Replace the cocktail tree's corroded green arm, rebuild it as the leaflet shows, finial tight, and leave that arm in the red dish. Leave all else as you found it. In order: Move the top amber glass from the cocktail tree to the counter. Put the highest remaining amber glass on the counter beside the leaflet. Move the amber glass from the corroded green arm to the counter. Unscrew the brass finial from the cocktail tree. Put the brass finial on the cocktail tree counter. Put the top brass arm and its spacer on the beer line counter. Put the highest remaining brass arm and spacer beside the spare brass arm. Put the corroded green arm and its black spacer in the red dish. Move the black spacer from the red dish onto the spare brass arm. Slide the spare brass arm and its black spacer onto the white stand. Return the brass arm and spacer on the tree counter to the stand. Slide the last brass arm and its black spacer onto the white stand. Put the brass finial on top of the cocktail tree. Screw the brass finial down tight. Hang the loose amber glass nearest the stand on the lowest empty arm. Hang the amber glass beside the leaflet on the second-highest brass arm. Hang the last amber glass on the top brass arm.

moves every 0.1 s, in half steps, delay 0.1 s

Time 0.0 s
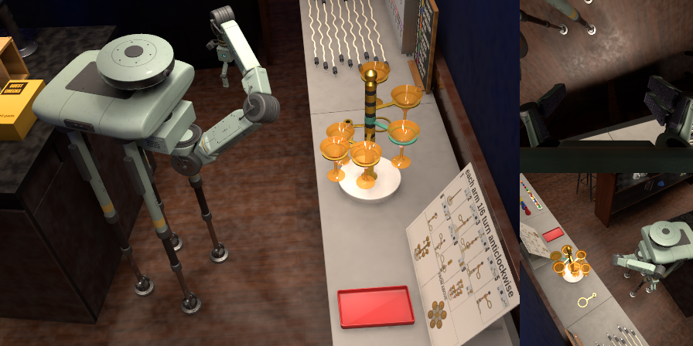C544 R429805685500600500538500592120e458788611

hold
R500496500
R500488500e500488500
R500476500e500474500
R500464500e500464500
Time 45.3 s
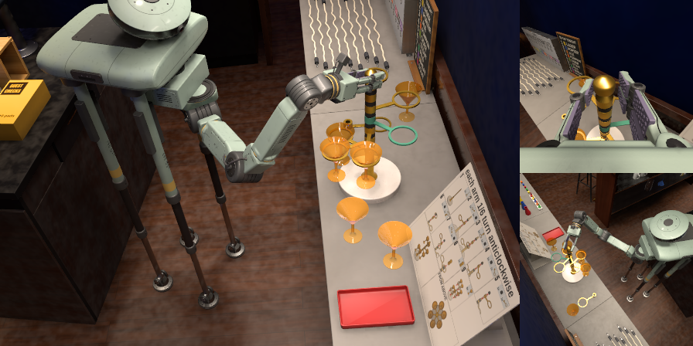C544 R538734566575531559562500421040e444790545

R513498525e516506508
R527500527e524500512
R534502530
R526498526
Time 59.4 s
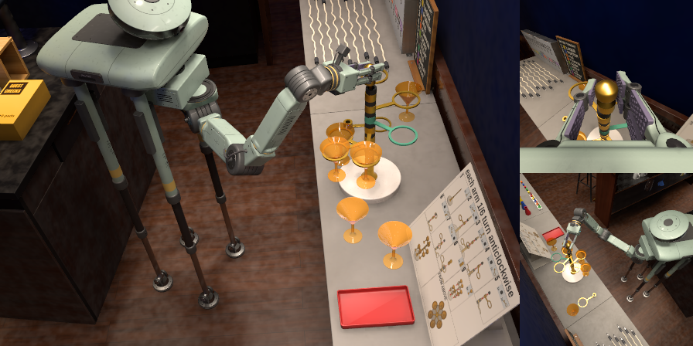C544 R538729563577531556559500420031e443787545

R464558423500514500500
R463560418500514500500
R464560420500514500500
R462560421500516500500
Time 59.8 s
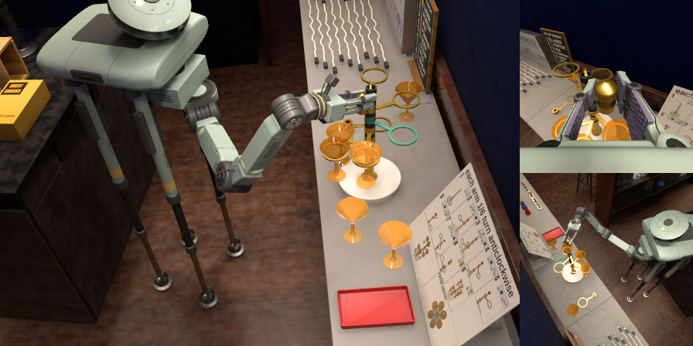C544 R529744543583530547549500413031e432799540

R463560418500516500500e463550490
R464558420501514502500
R464562420500514503500
R464560420498516501500
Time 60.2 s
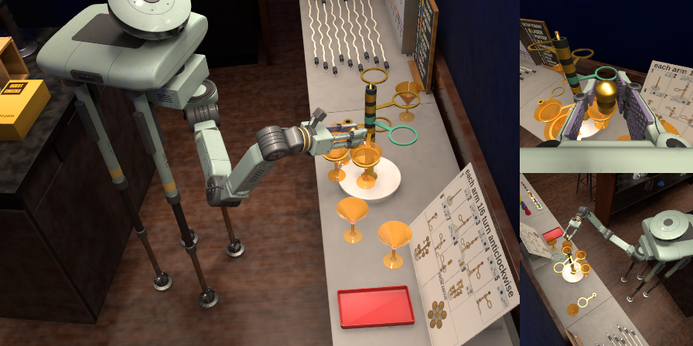C544 R521758525588531537539500408031e424809538

R463560418500516500500
R463562418500516500500
R468568422500516500500
R477570428500516500500
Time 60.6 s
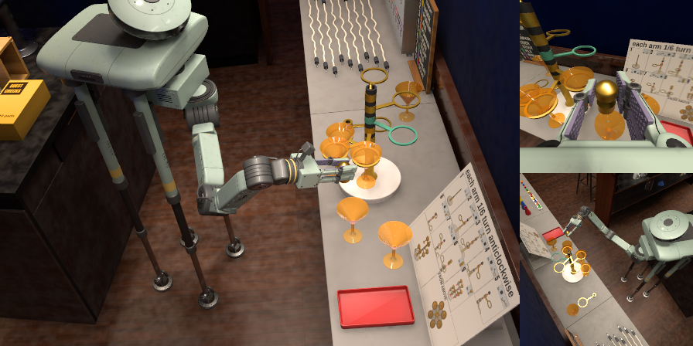C544 R513772507592531526527500404031e416818538

R487578431500516500500
R495586439500516500500
R509592451500518500500
R522594462498518501500e504560522
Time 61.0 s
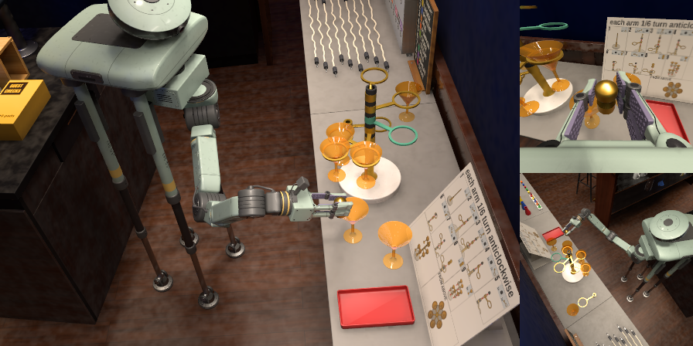C544 R512788495594530516516500401031e412829541

R530598470498516501500
R534596478500516500500
R531594482500514500500
R528588484500512500500
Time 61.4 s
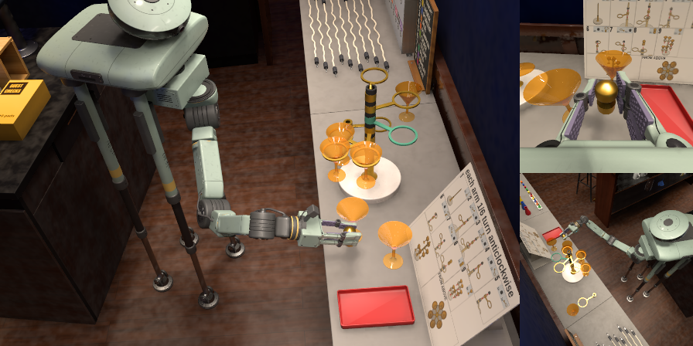C544 R520813488595531503503500400031e414841547

R517570493
R504552499500502500500
R497536500
R497524500
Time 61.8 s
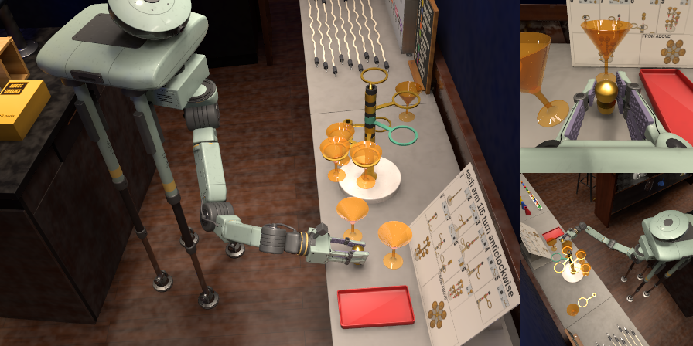C544 R522825487595531500500500400031e414848550

R500512500
hold
hold
R501500502500500500517
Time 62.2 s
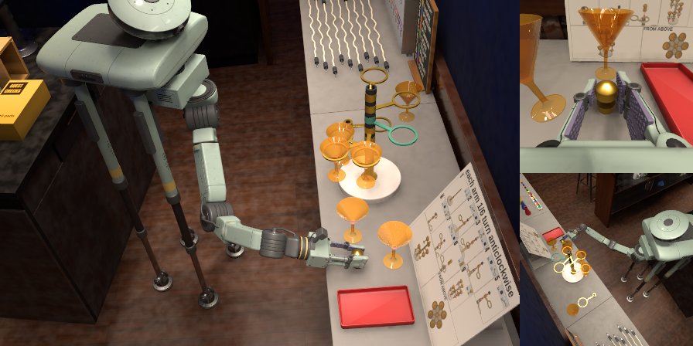C544 R522827487595531500500500400031e414848551

hold
hold
R500502500
hold
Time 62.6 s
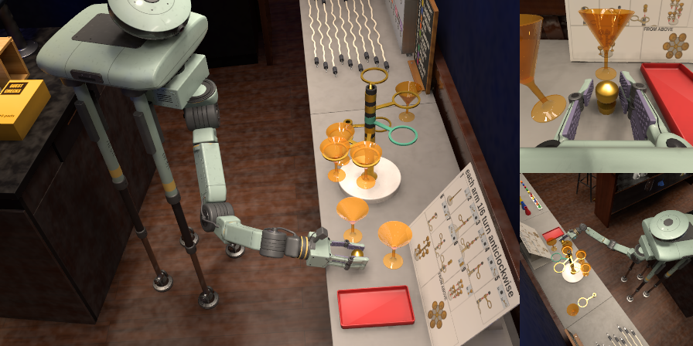C544 R522827487595531500500500400049e414848551

hold
R493492500
R480476500
R468454501
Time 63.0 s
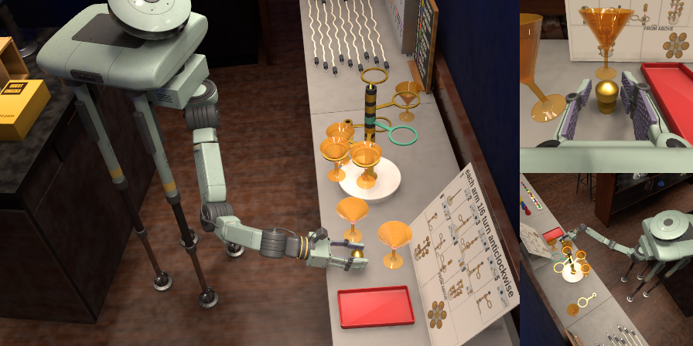C544 R521826487595531500500500400049e412848550

R458438503501498502500
R451422508500492503500
R453410517498486504500
R458404523497482507500
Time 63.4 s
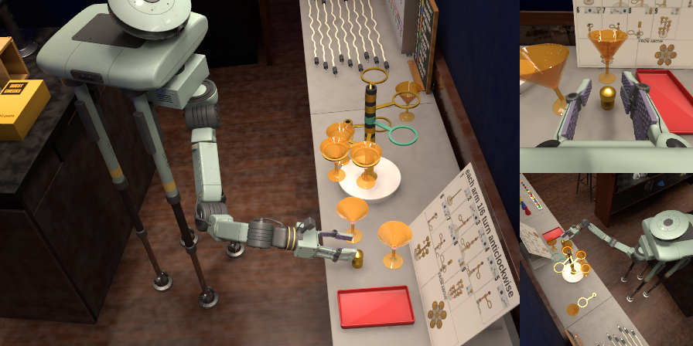C544 R511811488595532503504499400049e408841546

R463402527497478507500
R472406533497478507500
R483406545497478507500e514430478
R497412557497478507500
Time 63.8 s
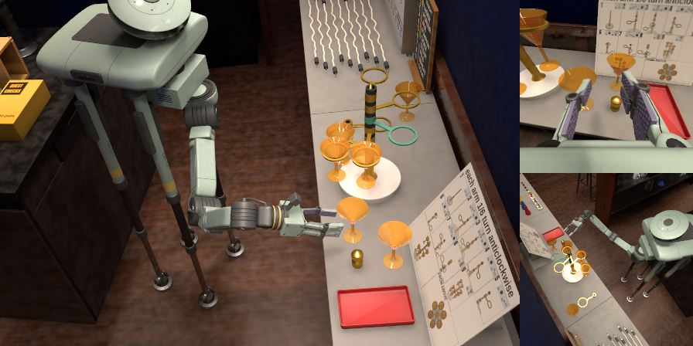C544 R504790495591537517519498402049e408825540

R514416567497476507500
R524428571496478508500
R534434577496478508500
R540438579497480507500
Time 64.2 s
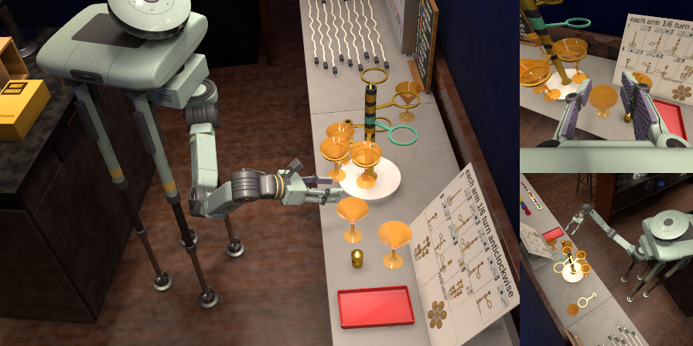C544 R508771512584544533538497407049e415810537

R541442577499480506500
R542442578499480506500
R542440578496480505500
R542440581496480505500
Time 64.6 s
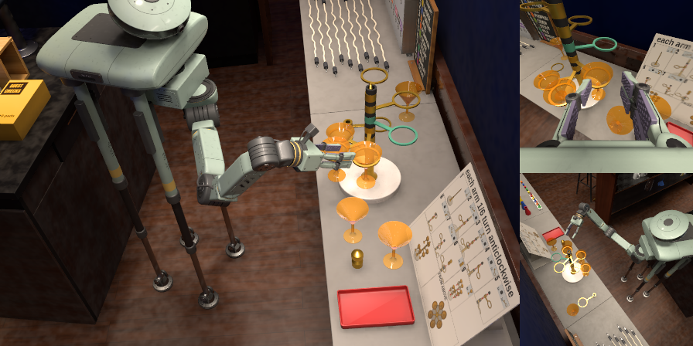C544 R516759527577547543549498413049e425797538

R543440580497480507500e558438522
R542442578497480507500e562434527
R543440580497480507500e562430534
R541442577498482504500
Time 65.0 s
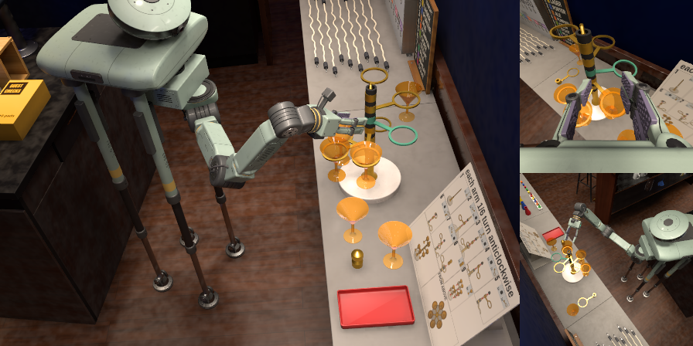C544 R526746545567552553563498422049e438782544

R538444573498482504500
R531454559498486504500
R522468544498490504500
R512482523
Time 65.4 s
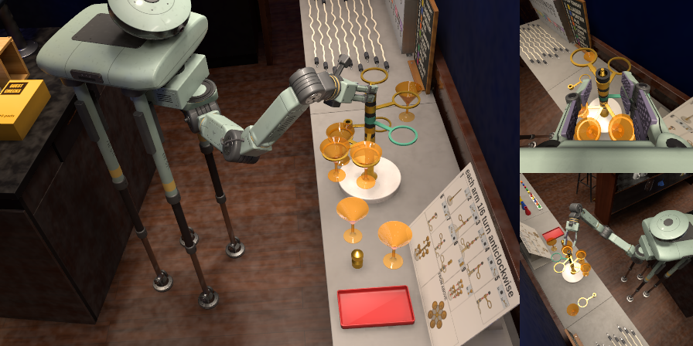C544 R533735560558556560572500430049e448769553

R506492508500498500500
hold
hold
R505516506
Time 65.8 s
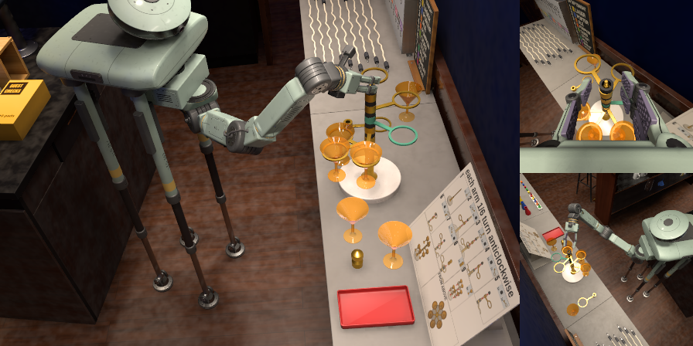C544 R534733562557556560573500432049e448768554

R512532513
R517544517
R519546519
R516542515
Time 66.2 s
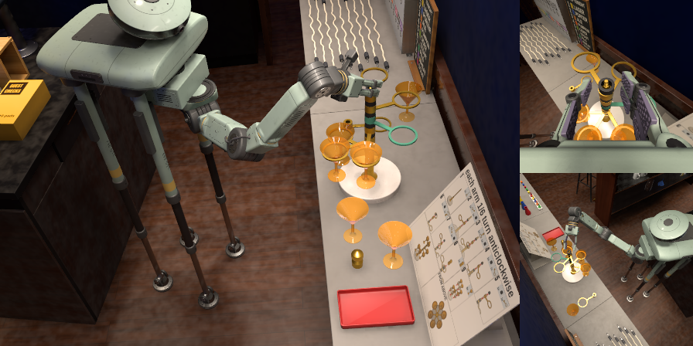C544 R537741565557556560573500431049e449777551

R511532512
R505518506
R501504502
hold
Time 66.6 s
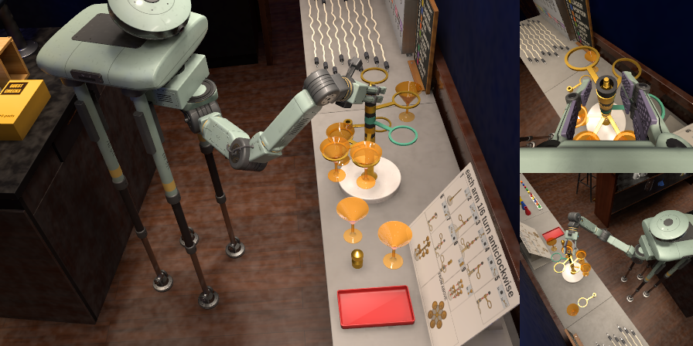C544 R539746567557556560573500431049e449781550

hold
R500500500500500500460
R500500500500500500460
R500500500500500500460
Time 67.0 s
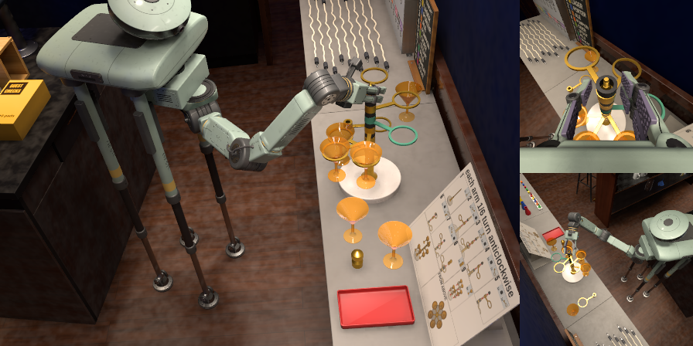C544 R539746567557556560573500432042e449781550

R500500500500500500460
R500500500500500500465
hold
hold
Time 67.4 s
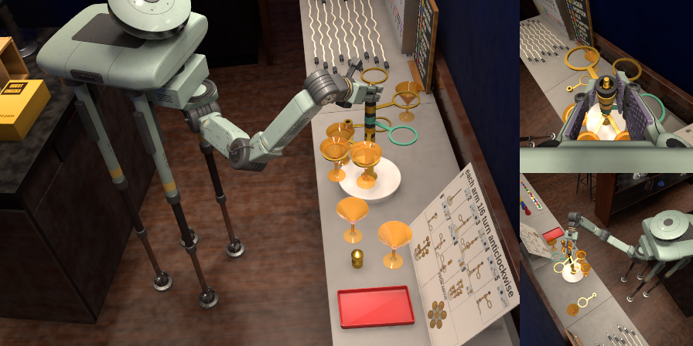C544 R539746567557556560573500432029e449781550

hold
R500498500
R500484500
R500464500
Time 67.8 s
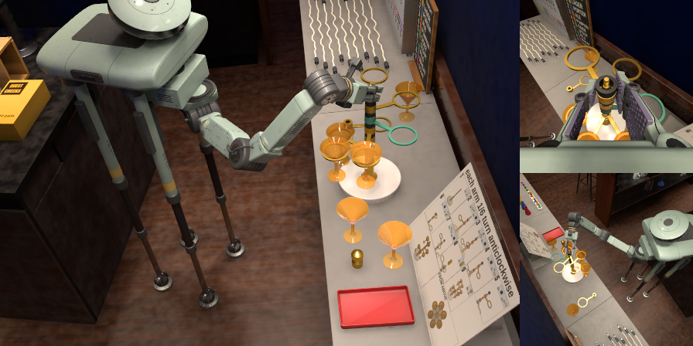C544 R539745567557556560573500432029e449780550

R500442500
R500432500
R500436500
R498454501
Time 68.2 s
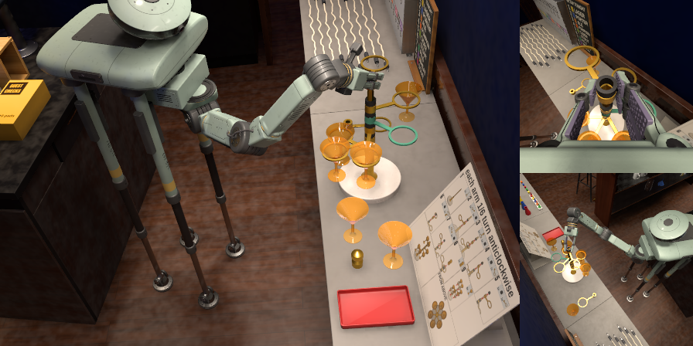C544 R539732567556556560573500432029e451766556

R500476500
hold
hold
hold
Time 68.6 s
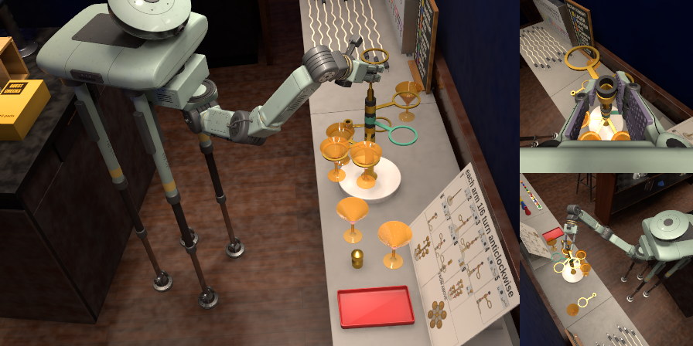C544 R539730567557556560573500431029e452763558

R500506520
R502514540
R504526566e506558481
R504534584502502499500
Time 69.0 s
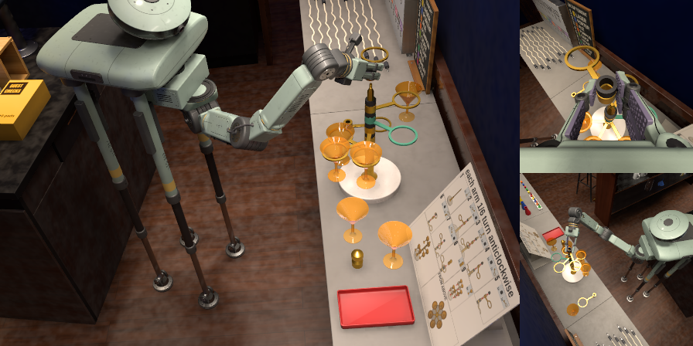C544 R540734578557556560572500431029e452770555

R504540594
R504542594
R503546596501500502500
R505550595
